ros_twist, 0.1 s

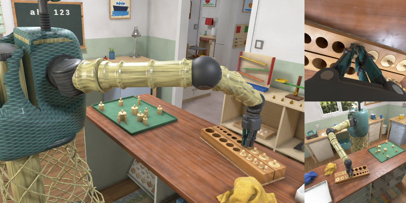R 812 -597 81, 0 -1 -100, -20 -98 1, 12. Base. Camera -284 -1191 727, 57 74 -36, 80 -60 3

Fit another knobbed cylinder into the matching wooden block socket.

twist: {linear: {x: 0.000, y: 0.000, z: 0.000}, angular: {x: 0.00, y: 0.00, z: 0.00}}
gripper: {position: 0.024}
cmd_vel: {linear: {x: 0.000, y: 0.000}, angular: {z: 0.00}}
